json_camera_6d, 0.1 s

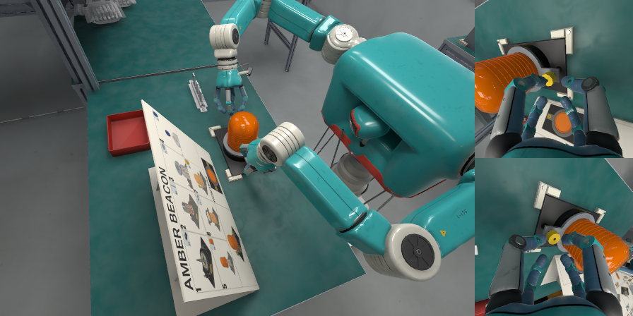R -18 -161 805, 9 88 46, -10 47 -88, 36, tips 0 -25 123, 25 0 123, 0 25 123, -25 0 123. L 46 4 700, -21 16 96, 80 60 8, 36, tips 0 25 123, 24 0 123, 0 -24 123, -24 0 123. Camera 1398, 7 -59 -81
{"right": {"position": [-0.018, -0.161, 0.805], "rotation": [0.991, -0.027, -0.133, -0.104, 0.470, -0.876], "gripper": 0.036, "thumb": [0.000, -0.025, 0.123], "index": [0.025, 0.000, 0.123], "middle": [0.000, 0.025, 0.123], "ring": [-0.025, 0.000, 0.123]}, "left": {"position": [0.046, 0.004, 0.700], "rotation": [0.563, -0.788, 0.251, 0.800, 0.596, 0.077], "gripper": 0.036, "thumb": [0.000, 0.025, 0.123], "index": [0.024, 0.000, 0.123], "middle": [0.000, -0.024, 0.123], "ring": [-0.024, 0.000, 0.123]}}

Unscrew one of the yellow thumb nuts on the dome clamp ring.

{"right": {"position": [-0.016, -0.156, 0.809], "rotation": [0.991, -0.027, -0.132, -0.104, 0.470, -0.876], "gripper": 0.036, "thumb": [0.000, -0.025, 0.123], "index": [0.025, 0.000, 0.123], "middle": [0.000, 0.025, 0.123], "ring": [-0.025, 0.000, 0.123]}, "left": {"position": [0.047, 0.002, 0.707], "rotation": [0.556, -0.792, 0.253, 0.804, 0.590, 0.081], "gripper": 0.036, "thumb": [0.000, 0.025, 0.123], "index": [0.025, 0.000, 0.123], "middle": [0.000, -0.025, 0.123], "ring": [-0.025, 0.000, 0.123]}}
